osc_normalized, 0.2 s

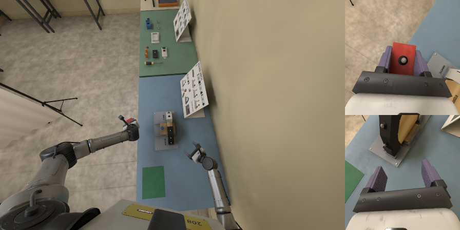R 323 -98 960, 48 66 -58, 81 -59 0, 80. L 425 361 992, 55 49 -68, 66 -75 -1, 45. Base. Head 10 68. Camera 216 10 1803, 37 7 -93, 17 -98 0

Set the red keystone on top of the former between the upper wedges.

[0.000, 0.000, 0.000, 0.000, 0.000, 0.000, -0.70, 0.008, -0.049, 0.011, 0.000, 0.000, -0.014, 0.26, 0.000, 0.000, 0.000, 0.000, 0.000]
